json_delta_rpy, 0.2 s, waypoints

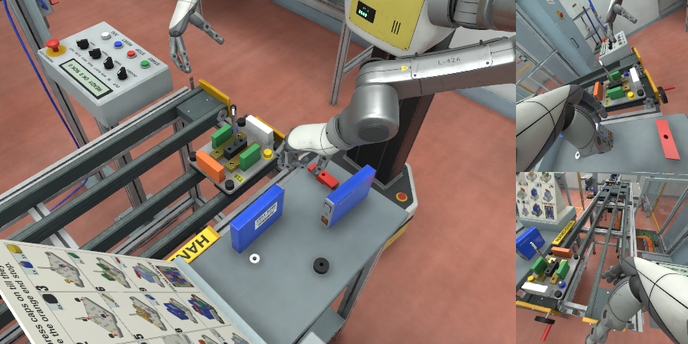R 564 -228 173, -25 46 -85, 96 -1 -29, 104, tips 9 -10 133, 25 112 135, 7 113 135, -11 113 131. L 616 212 151, -4 -2 -100, -49 87 0, 37, tips 14 -24 134, 26 -77 136, 7 -77 135, -11 -43 71. Base. Camera 1049 573 815, -41 -48 -78, -77 64 0

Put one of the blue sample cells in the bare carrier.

{"right": {"position": {"x": 0.0, "y": 0.4, "z": 0.2}, "rotation": {"roll": -0.1, "pitch": 0.0, "yaw": 0.0}}, "left": {"position": {"x": -15.0, "y": 25.6, "z": 0.2}, "rotation": {"roll": -1.7, "pitch": 3.7, "yaw": -9.1}, "grip": 0.36, "thumb": {"thumb_x": 0.3, "thumb_y": 0.0, "thumb_z": 0.0}, "ring": {"ring_x": -0.1, "ring_y": -0.7, "ring_z": -0.4}}}
